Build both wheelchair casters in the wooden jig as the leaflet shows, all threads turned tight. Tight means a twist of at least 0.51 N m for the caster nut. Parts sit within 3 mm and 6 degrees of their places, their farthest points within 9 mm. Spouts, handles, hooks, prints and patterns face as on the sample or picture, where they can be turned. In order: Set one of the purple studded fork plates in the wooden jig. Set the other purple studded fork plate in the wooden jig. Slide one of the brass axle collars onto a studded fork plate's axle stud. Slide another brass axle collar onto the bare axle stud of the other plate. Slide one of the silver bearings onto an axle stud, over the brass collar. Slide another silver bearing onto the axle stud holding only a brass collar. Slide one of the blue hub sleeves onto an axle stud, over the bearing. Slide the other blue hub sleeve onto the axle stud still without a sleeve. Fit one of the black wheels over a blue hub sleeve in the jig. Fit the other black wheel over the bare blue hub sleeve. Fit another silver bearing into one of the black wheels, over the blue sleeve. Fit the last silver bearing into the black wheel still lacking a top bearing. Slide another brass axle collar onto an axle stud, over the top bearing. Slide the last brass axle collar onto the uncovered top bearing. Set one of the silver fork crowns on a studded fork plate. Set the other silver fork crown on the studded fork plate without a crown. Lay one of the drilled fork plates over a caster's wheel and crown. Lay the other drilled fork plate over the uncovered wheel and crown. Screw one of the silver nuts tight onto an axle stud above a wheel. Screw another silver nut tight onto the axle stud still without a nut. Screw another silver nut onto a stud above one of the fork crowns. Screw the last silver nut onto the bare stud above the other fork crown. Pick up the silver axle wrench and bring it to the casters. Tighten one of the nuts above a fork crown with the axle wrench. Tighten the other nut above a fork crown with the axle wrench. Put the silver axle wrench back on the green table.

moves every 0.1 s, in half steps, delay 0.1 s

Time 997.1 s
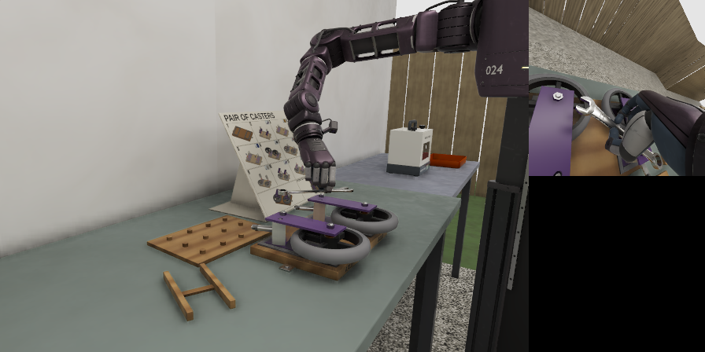C512 R536549437503600501523500403004t515527590i515549592m506538552r491536547l482535542e548466507

R522504538500538500500e541506551
R523508538500536500500e543508548
R523512538500534500500e542508544
R519512532500530500500e540510539
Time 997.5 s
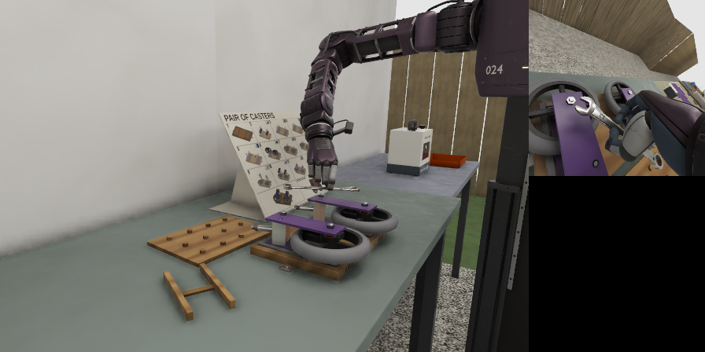C512 R540550445503600500496500400004t515527590i515549592m506538552r491536547l482535542e557466518

R514510525500526500500
hold
R502502502500506500500
hold
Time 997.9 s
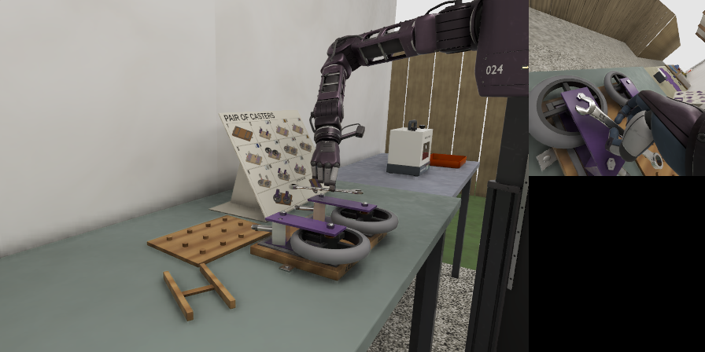C512 R543552451503600499479500402004t515527590i515549592m506538552r491536547l482535542e563468523

R502500498
hold
Ri501493495r500501500
R502500498
